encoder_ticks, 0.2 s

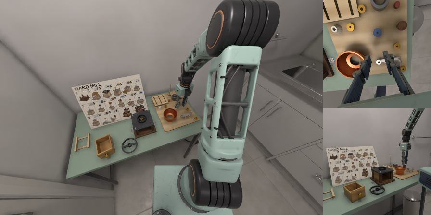R joints 4 32 4 106 -3 43 -25, 508 -2 106, 0 1 -100, 45 -89 -1, 37. Torso joints 378. Base. Camera -3 135 690, 64 0 -77, 0 -100 0
2089,2409,2093,3254,2019,2532,1763,37,378,0,0,2048

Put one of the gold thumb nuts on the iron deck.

2147,2462,2100,3214,1999,2514,1661,37,378,0,0,2048
